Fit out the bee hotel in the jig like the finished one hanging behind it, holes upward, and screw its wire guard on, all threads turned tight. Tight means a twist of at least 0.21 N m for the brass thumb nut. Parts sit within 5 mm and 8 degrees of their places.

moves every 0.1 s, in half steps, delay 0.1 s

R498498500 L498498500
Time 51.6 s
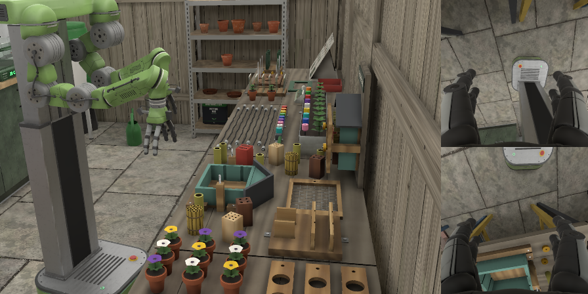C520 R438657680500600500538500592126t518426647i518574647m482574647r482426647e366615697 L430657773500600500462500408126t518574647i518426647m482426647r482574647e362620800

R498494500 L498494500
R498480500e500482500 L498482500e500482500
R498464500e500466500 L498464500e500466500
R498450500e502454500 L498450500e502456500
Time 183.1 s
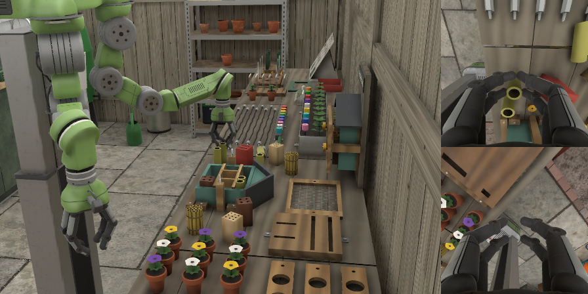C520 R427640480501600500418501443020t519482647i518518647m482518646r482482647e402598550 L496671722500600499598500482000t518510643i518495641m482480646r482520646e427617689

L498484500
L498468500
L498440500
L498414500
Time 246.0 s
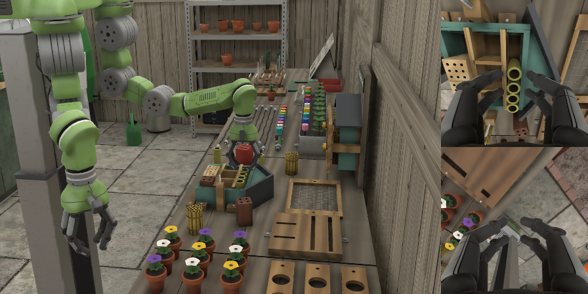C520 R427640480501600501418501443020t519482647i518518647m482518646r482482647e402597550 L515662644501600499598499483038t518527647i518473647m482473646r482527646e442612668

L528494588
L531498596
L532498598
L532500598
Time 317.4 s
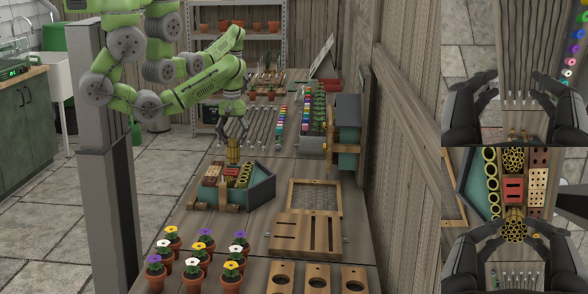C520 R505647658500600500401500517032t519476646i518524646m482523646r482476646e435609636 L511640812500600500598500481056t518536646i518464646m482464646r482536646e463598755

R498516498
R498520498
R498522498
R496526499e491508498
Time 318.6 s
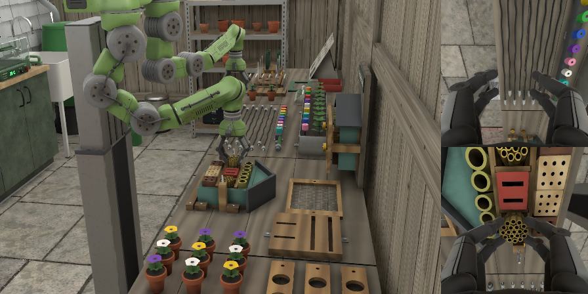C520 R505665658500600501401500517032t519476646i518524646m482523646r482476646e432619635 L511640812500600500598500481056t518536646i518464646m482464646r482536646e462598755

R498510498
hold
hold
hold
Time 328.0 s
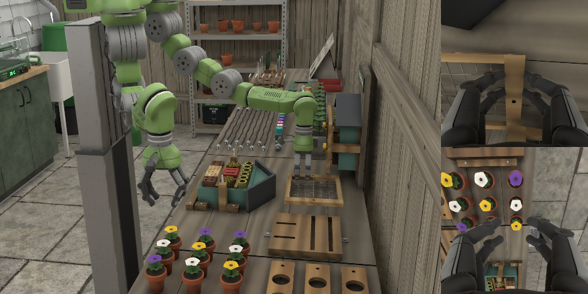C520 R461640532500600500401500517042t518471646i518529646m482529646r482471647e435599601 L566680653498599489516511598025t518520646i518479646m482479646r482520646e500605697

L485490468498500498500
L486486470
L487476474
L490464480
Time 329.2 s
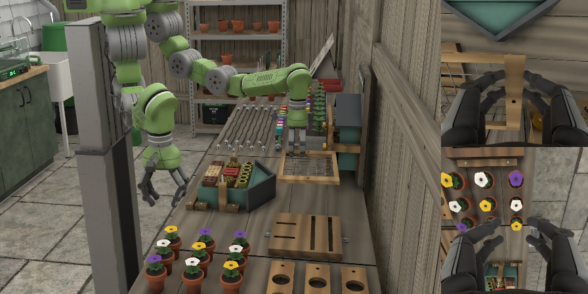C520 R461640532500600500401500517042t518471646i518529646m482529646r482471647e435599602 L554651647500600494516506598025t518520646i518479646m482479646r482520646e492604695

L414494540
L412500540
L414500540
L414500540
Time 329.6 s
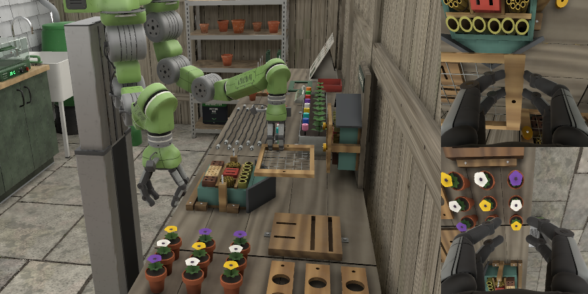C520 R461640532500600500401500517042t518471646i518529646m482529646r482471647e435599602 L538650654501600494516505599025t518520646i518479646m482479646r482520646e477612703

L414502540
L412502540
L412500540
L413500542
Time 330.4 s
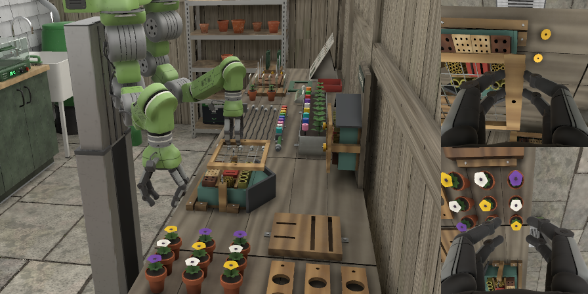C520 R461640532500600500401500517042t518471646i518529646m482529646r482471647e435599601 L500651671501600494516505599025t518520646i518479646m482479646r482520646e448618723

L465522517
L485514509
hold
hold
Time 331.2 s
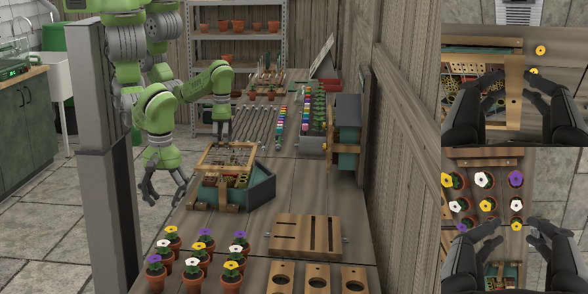C520 R461640532500600500401500517042t518471646i518529646m482529646r482471647e435600601 L496654674500600496516504599025t518520646i518479646m482479646r482520646e445620727

Re500502500 L494502511502500500500e493488505
L496502509
hold
hold
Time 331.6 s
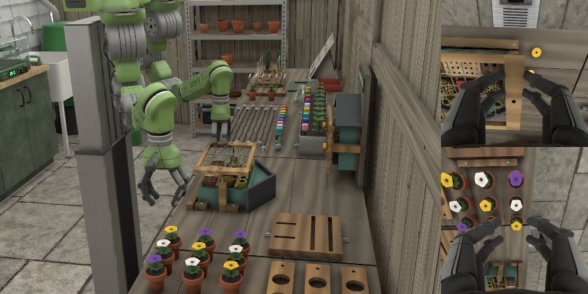C520 R461640532500600500401500517042t518471646i518529646m482529646r482471647e435600601 L495655676500600498516502599025t518520646i518479646m482479646r482520646e443619728

hold
hold
L499496504
L499496504498500502500
L499500504
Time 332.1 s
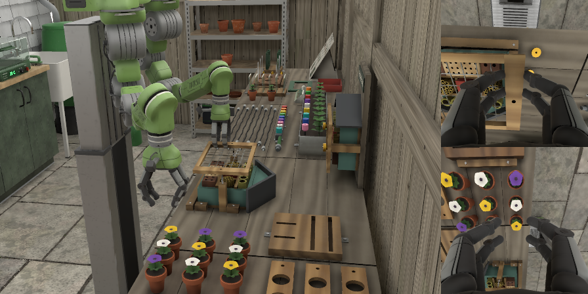C520 R461640532500600500401500517042t518471646i518529646m482529646r482471647e435600601 L495655676499600498516503599025t518520646i518479646m482479646r482520646e443618728

L499504504
L498506502
L498508502
L498508502
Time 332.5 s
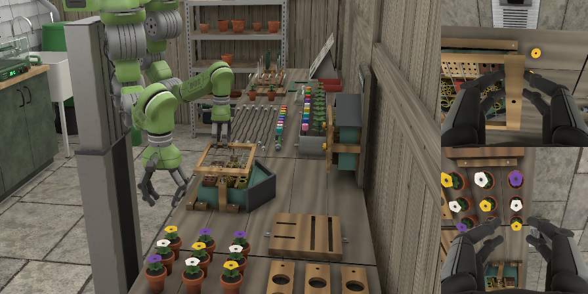C520 R461640532500600500401500517042t518471646i518529646m482529646r482471647e435600601 L495656676499600498516503599025t518520646i518479646m482479646r482520645e443619728

L498510502t500477490r500469486
L498514502
L499516504
L498496502
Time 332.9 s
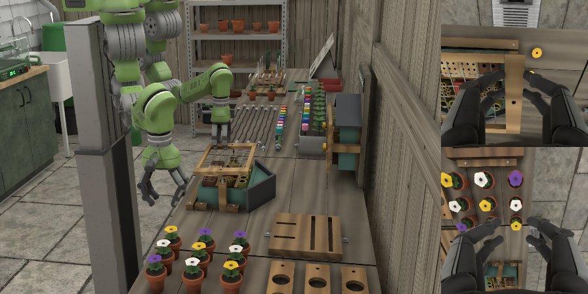C520 R460639532500600500401500517042t518471646i518529646m482529646r482471647e435600601 L495657676500600497516503599025t518520646i518479646m482479645r482520645e443621728

L500494502500500502500
hold
hold
hold
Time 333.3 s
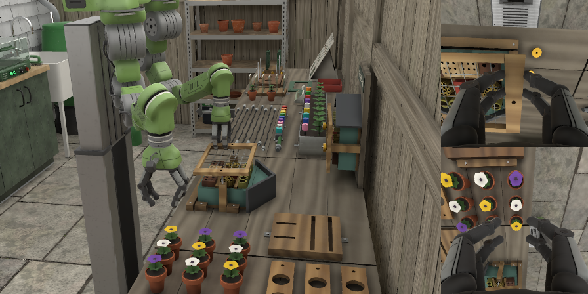C520 R461640532500600500401500517042t518471646i518529646m482529646r482471647e435600601 L495657676499600497516503599025t518520646i518479646m482479645r482520646e443620728

hold
L497494505
L497488505
L496484503498502502500i500535482r500469485
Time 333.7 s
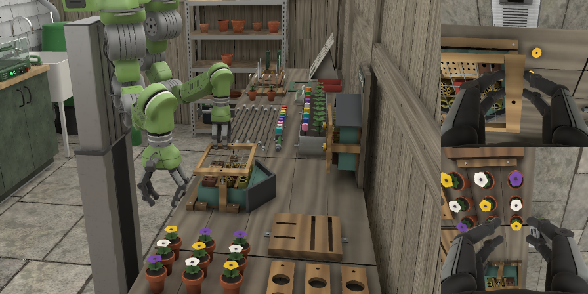C520 R461640532500600500401500517042t518471646i518529646m482529646r482471647e435600601 L495656676499600498516503599025t518520646i518479646m482479645r482520646e443619728

L496486503
Re500502500 L496490503e498484500
hold
L498498502
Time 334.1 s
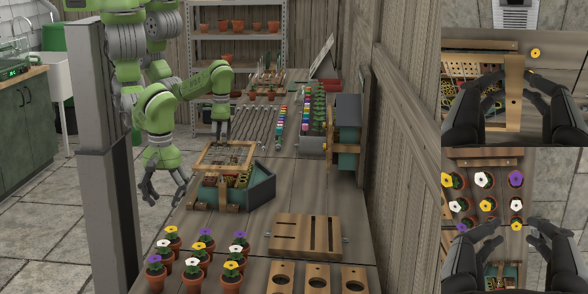C520 R461639532500600500401500517042t518471646i518529646m482529646r482471647e435600601 L495654676498600498517503599025t518520646i518479646m482479645r482520646e443616728

hold
hold
L500498502
L502500502500498500500
hold
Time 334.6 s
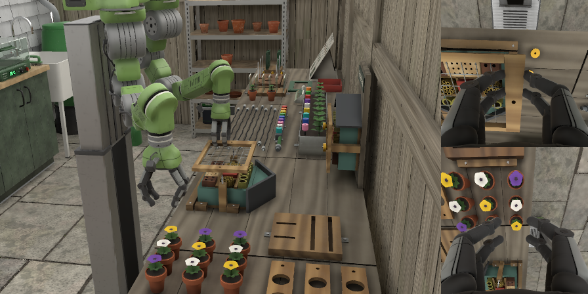C520 R461640532500600500401500517042t518471646i518529646m482529646r482471647e435600601 L495654676498600498516503599025t518520646i518479646m482479645r482520646e444616728

hold
hold
L497500505
L497502505
L498504502
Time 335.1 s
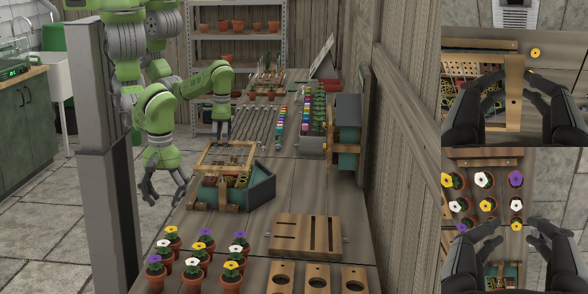C520 R461640532500600500401500517042t518471646i518529646m482529646r482471647e435600601 L495655676498600498516502599025t518520646i518479646m482479645r482520646e443617728

L500506502
L498508502
L498508502
L498508502498500500500
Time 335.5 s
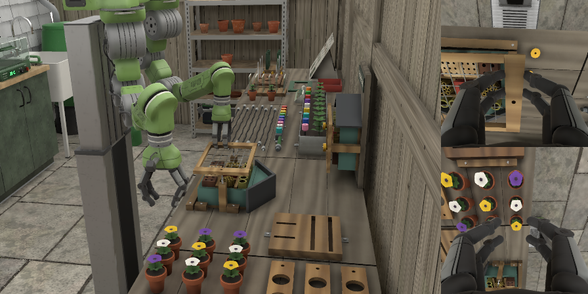C520 R461640532500600500401500517042t518471646i518529646m482529646r482471647e435600601 L495656676498600498516502599025t518520646i518479646m482479645r482520646e443618728

L498508502
L496512503
L498514502
L498496502m500531486r500469486
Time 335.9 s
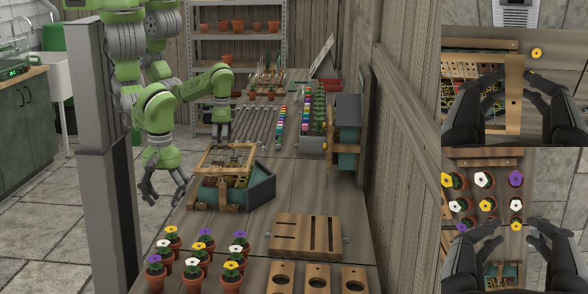C520 R460640532500600500401500517042t518471646i518529646m482529646r482471647e435600601 L495657676499600497516503599025t518520646i518479646m482479645r482520645e443619728

hold
hold
hold
hold
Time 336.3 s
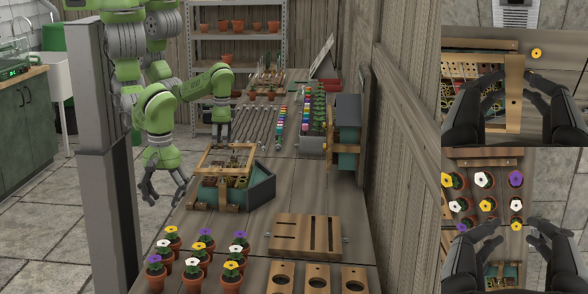C520 R461640532500600500401500517042t518471646i518529646m482529646r482471647e435600601 L495657676498600498516503599025t518520646i518479646m482479645r482520645e443618728

hold
L499496504
L497492505500500502500
Re500502500 L497488505e502482500
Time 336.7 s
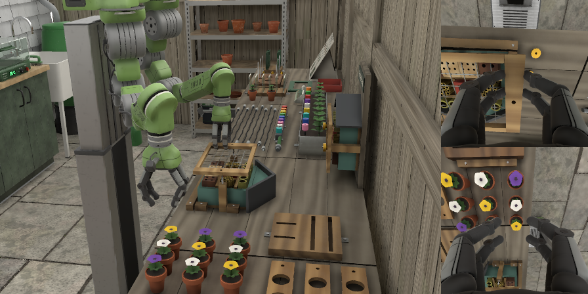C520 R461640532500600500401500517042t518471646i518529646m482529646r482471647e435600601 L495656676497600498516502599025t518520646i518479646m482479645r482520646e443618728

L496486503498500502500
hold
L498496502
hold
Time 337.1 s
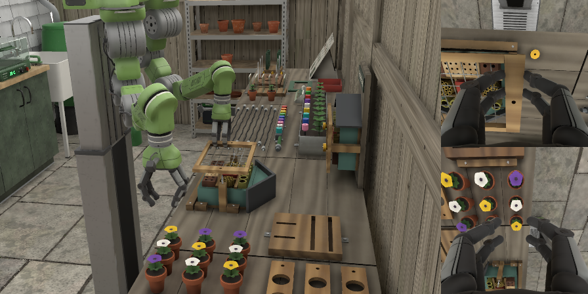C520 R461640532500600500401500517042t518471646i518529646m482529646r482471647e435600601 L495655676496600498516503599025t518520646i518479646m482479645r482520646e444615728

hold
L501498504
L501498506
L501498506
hold
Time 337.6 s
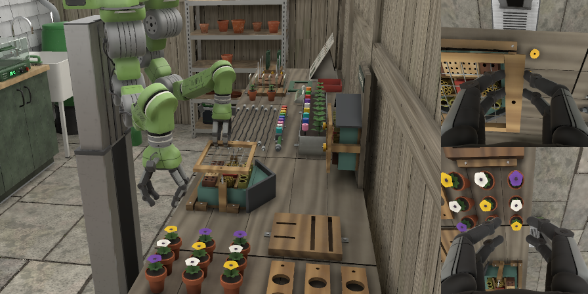C520 R461640532500600500401500517042t518471646i518529646m482529646r482471647e435600601 L495655677496600498516503599025t518520646i518479646m482479645r482520646e444615728

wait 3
L498500502
L498504502
L498506502
L498508502
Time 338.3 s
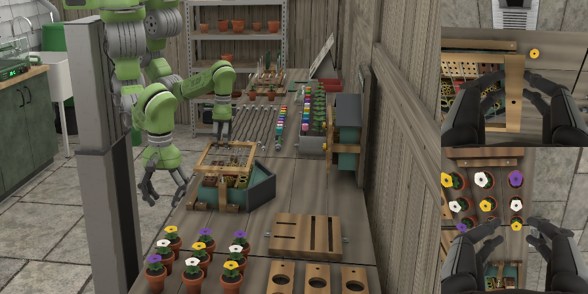C520 R461640532500600500401500517042t518471646i518529646m482529646r482471647e435600601 L496655677496600498516503599025t518520646i518479646m482479645r482520646e444616728

L499508504i500535481
L499508504
L497510505
L496514503
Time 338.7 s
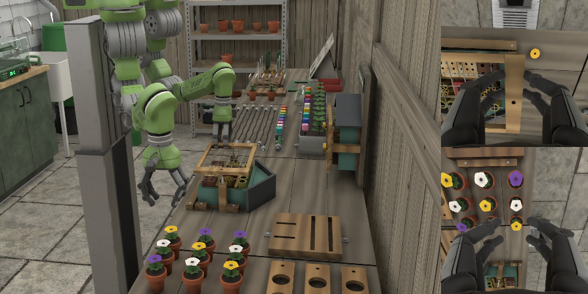C520 R461640532500600500401500517042t518471646i518529646m482529646r482471647e435600601 L496657677497600498516503599025t518520646i518479646m482479645r482520645e443617728

L498498502498500500500
hold
L498500502500500502500
hold
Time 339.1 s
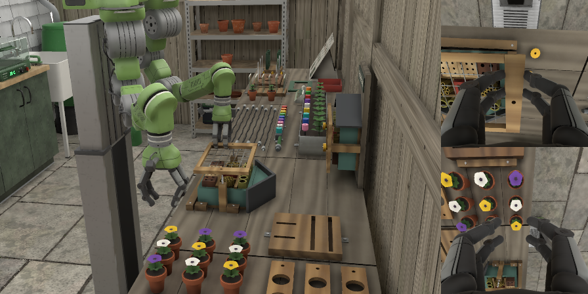C520 R461640532500600500401500517042t518471646i518529646m482529646r482471647e435600601 L496657677497600497516503599025t518520646i518479646m482479645r482520645e443617728

L498500502
hold
hold
L498496502
L498492502
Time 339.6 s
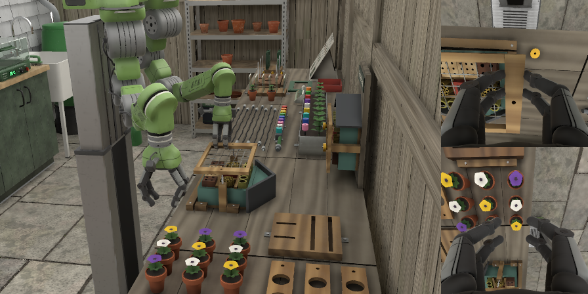C520 R461640532500600500401500517042t518471646i518529646m482529646r482471647e435600601 L496657677497600498516503599025t518520646i518479646m482479645r482520646e443617728

L498488502
L496488503500502502500
Re500502500 L496490503e500482500
L498494502498500500500e498488502
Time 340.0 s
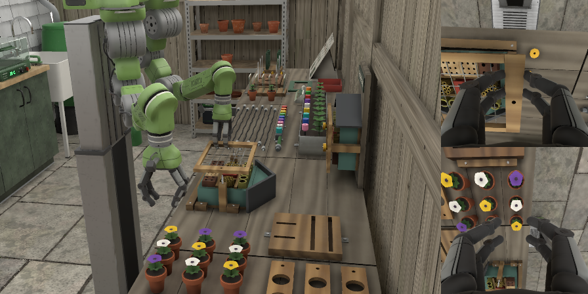C520 R461640532500600500401500517042t518471646i518529646m482529646r482471647e435600601 L495655677496600499517502599025t518520646i518479646m482479645r482520646e444614728

hold
hold
L498498498
L499500496500500498500
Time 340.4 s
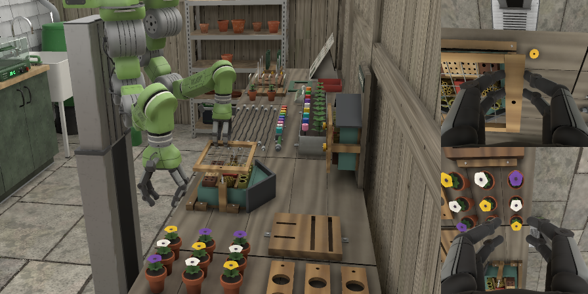C520 R461640532500600500401500517042t518471646i518529646m482529646r482471647e436600601 L495655677496600498517503599025t518520646i518479646m482479645r482520646e443614728

hold
L498498500498500498500
hold
hold
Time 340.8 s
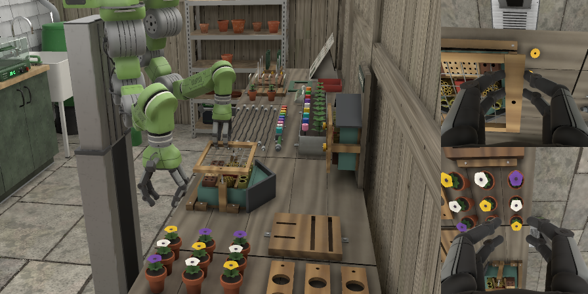C520 R461640532500600500401500517042t518471646i518529646m482529646r482471647e435600601 L495655676497600498517503599025t518520646i518479646m482479645r482520646e444614728

hold
L498500502t500476489i500535480m500531487
L498502502
L498504502
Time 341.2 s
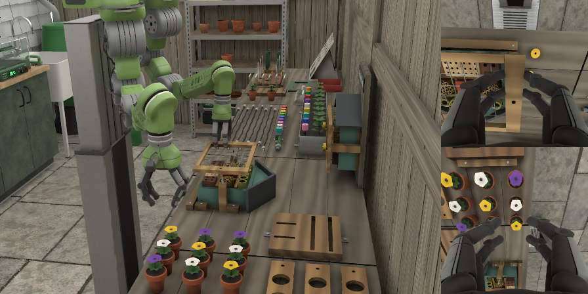C520 R461640532500600500401500517042t518471646i518529646m482529646r482471647e436600601 L495655676496600498517503599025t518520646i518479646m482478646r482520646e444615728

L498506502
L498508502
L498508502
L499510504
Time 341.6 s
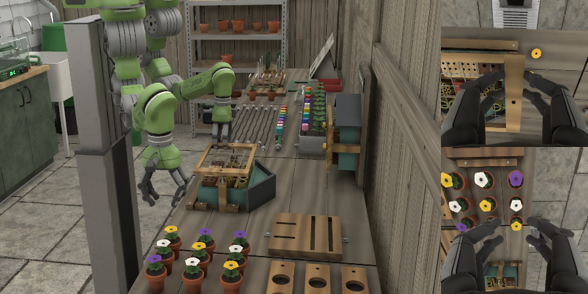C520 R461640532500600500401500517042t518471646i518529646m482529646r482471647e436600601 L495657676497600497517503599025t518520646i518479646m482478646r482520646e443616728

L499512504
L498498502498500500500
hold
L500500502500500502500
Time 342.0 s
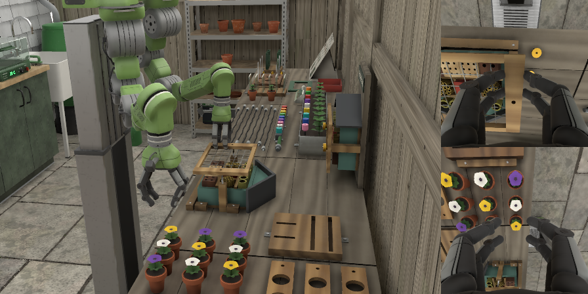C520 R461640532500600500401500517042t518471646i518529646m482529646r482471647e435600601 L495657676498600497517504599025t518520646i518479646m482478646r482520646e443616728

hold
hold
hold
hold
L497496505500498502500
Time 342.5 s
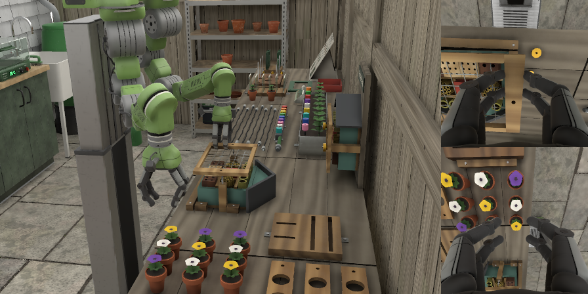C520 R461640532500600500401500517042t518471646i518529646m482529646r482471647e436600601 L496656676497600498517503599025t518520646i518479646m482478646r482520646e443616728

L497492505
Re500502500 L498490502e502484500
Re500504500 L498490502e502482500
L498492502
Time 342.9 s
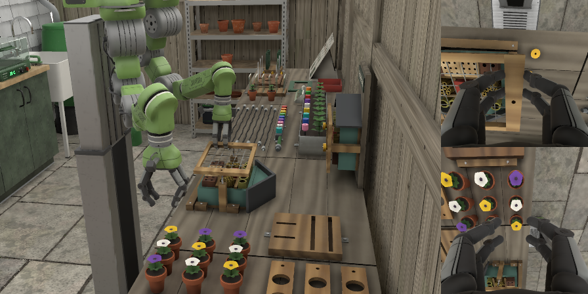C520 R461639532500600500401500517042t518471646i518529646m482529646r482471647e436601601 L495655676496600498516502599025t518520646i518479646m482478646r482520646e443613728

L496496503498500500500
hold
hold
L501498504498500498500
L503496505497500496500
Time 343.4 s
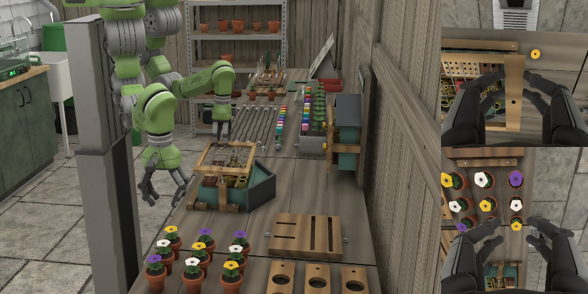C520 R461640532500600500401500517042t518471646i518529646m482529646r482471647e436601601 L495655676496600498516503599025t518520646i518478646m482478646r482520646e443613728

hold
L499498504498500498500
hold
L498498502
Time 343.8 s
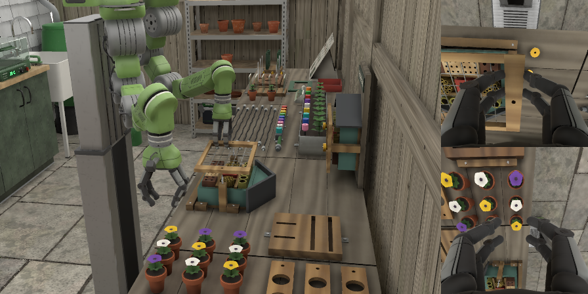C520 R461640532500600500401500517042t518471646i518529646m482529646r482471647e436601601 L496655677497600497516503599025t518520646i518478646m482478646r482520646e443614729

hold
L498500502
L498502502
L498506502
L498506502
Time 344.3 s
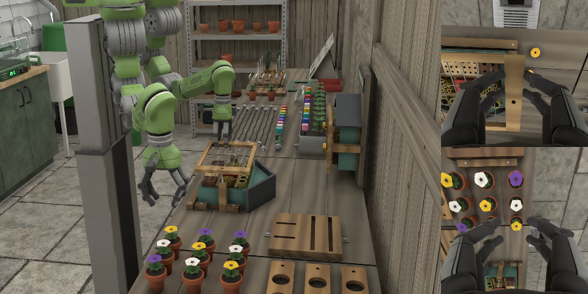C520 R461640532500600500401500517042t518471646i518529646m482529646r482471647e436601601 L496656677497600497516503599025t518520646i518478646m482478646r482520646e443614729

L498506502
L498508502
L498510502
L498512502
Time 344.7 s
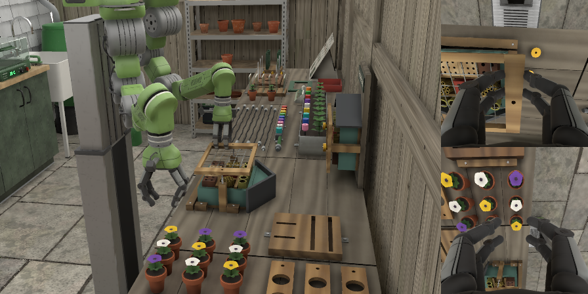C520 R461640532500600500401500517042t518471646i518529646m482529646r482471647e436601601 L496657677498600497516504599025t518520646i518479646m482479646r482520645e443615729

L499514504
L498498502
L498496502
hold
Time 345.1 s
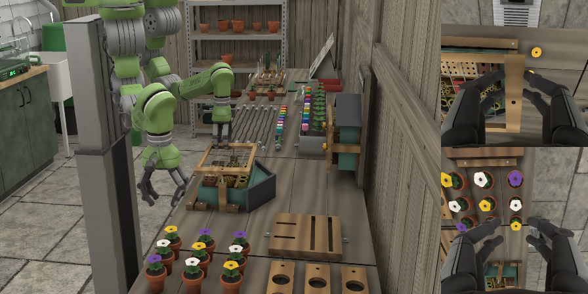C520 R461640532500600500401500517042t518471646i518529646m482529646r482471647e436601601 L496657676498600497516504599025t518520646i518479646m482478646r482520645e442615729

hold
hold
hold
L499496504
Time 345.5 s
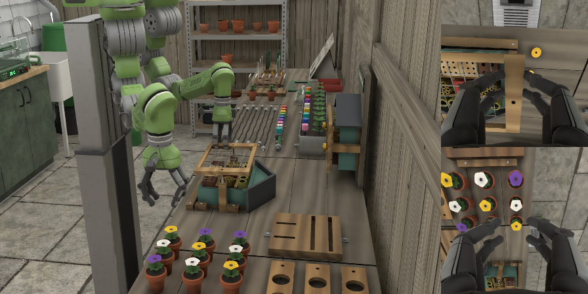C520 R461640532500600500401500517042t518471646i518529646m482529646r482471647e436601601 L496657677498600497516504599025t518520646i518479646m482478646r482520645e443615729

L499490504
L499488504498502502500
L498488502t500477490i500536480m500532485r500470486
L496492503
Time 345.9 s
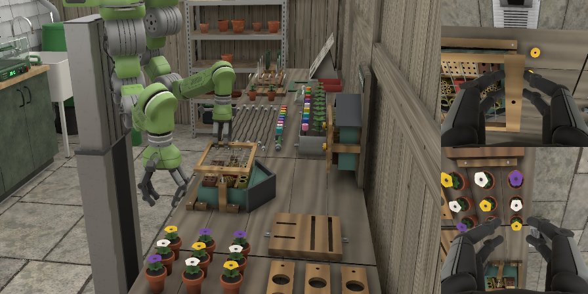C520 R461640532500600500401500517042t518471646i518529646m482529646r482471647e436601601 L496655677497600497517504598025t518520646i518479646m482478646r482520646e443614729

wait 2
L498498502
hold
L496498501500500498500
L492496502
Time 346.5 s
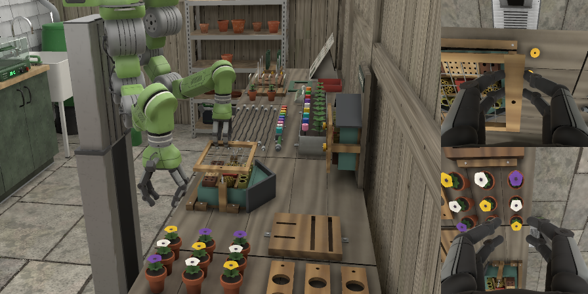C520 R461640532500600500401500517042t518471646i518529646m482529646r482471647e436601601 L496655677497600497517504599025t518520646i518479646m482478646r482520646e443614729

hold
hold
hold
hold
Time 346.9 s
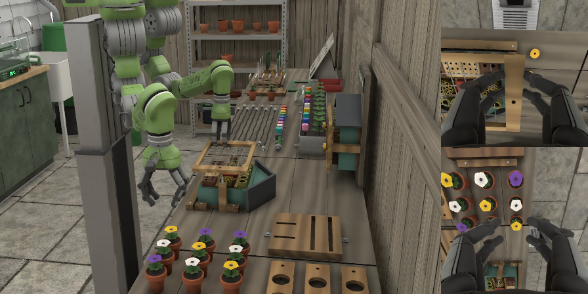C520 R461640532500600500401500517042t518471646i518529646m482529646r482471647e436601601 L495654677497600497517503599025t518520646i518479646m482478646r482520646e442613729

L498500502
L498504502
L498506502
L498506502
L498506502
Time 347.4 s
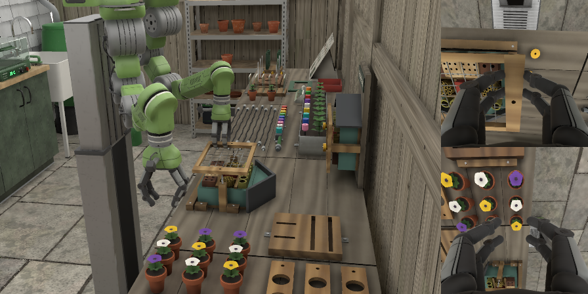C520 R461640532500600500401500517042t518471646i518529646m482529646r482471647e436601601 L495656677497600497517503599025t518520646i518479646m482478646r482520646e442614729

L498508502
L498510502
L498510502
L499512504
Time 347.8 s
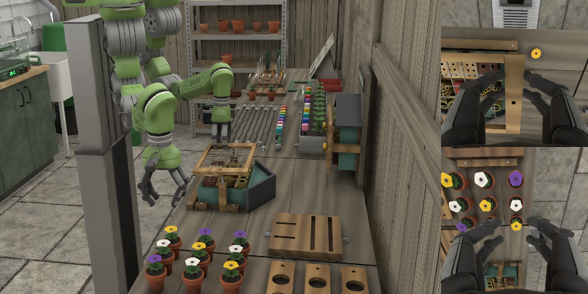C520 R461640532500600500401500517042t518471646i518529646m482529646r482471647e436601601 L495657676498600497517504599025t518520646i518479646m482479646r482520645e442615729

L498498502
hold
hold
hold
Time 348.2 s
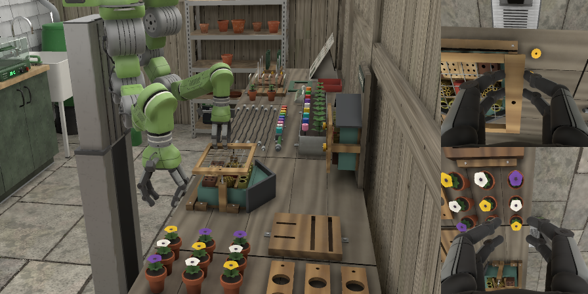C520 R461640532500600500401500517042t518471646i518529646m482529646r482471647e436601601 L495657676498600497517503599025t518520646i518479646m482479646r482520645e442615729

L499500504
hold
L499498504
L497492505
L496488503
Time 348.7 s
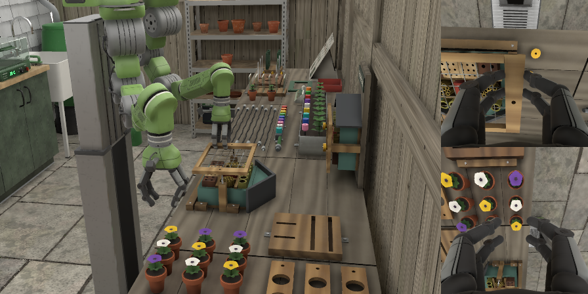C520 R461640532500600500401500517042t518471646i518529646m482529646r482471647e436601601 L495656677497600497517503599025t518520646i518479646m482479646r482520646e442615729

L498486502498498500500
L499490504
hold
L498496502
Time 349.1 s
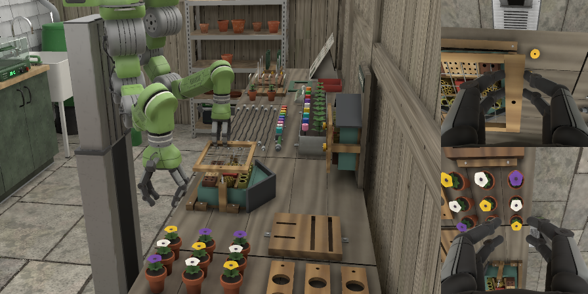C520 R461640532500600500401500517042t518471646i518529646m482529646r482471647e436601601 L495655677497600497516504599025t518520646i518479646m482479646r482520646e442614729

hold
hold
L498498502500502502500
L500498502
